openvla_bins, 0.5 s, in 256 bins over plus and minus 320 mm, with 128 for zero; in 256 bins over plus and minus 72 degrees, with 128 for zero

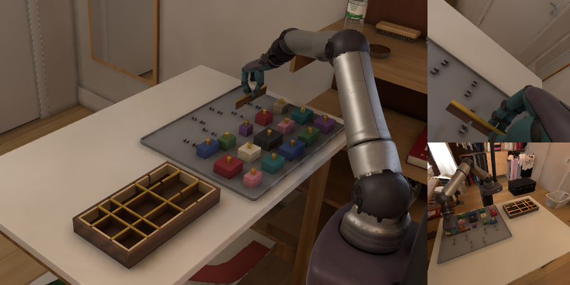R 121 -159 1770, -6 85 53, -77 -38 52, 1, tips 15 38 124, 24 54 125, 6 54 125, -10 40 59, -21 39 54. Base. Camera 880, 6 -85 -53

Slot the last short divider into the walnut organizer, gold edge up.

105 149 84 126 163 150 0 128 128 128 128 128 128 128 128 128 128 129 127 128 128 128 128 128 128
